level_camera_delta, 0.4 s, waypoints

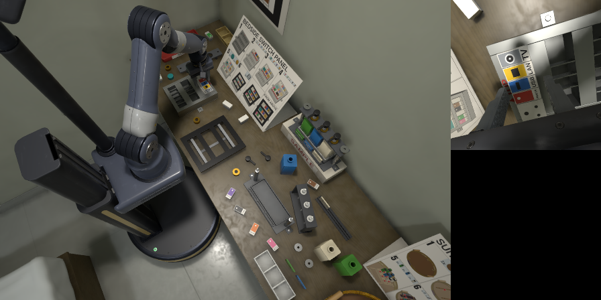R -135 1032 821, 0 100 0, -85 0 -52, 53. Base. Camera 1122, -2 91 41, 100 3 0

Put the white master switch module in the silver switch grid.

R549483356500487500504 B500500500
